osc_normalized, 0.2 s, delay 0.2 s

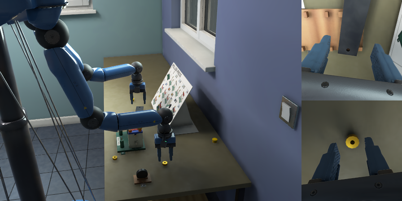R 484 -291 43, 0 0 -100, -92 40 0, 43. L 592 229 105, 0 0 -100, 87 -50 0, 69. Base. Camera -76 -1279 868, 41 81 -42, 89 -46 -3

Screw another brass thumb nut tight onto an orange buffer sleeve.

[-0.003, -0.001, -0.082, 0.000, 0.000, 0.000, 0.08, 0.000, 0.000, 0.000, 0.000, 0.000, 0.000, -0.46, 0.000, 0.000, 0.000]
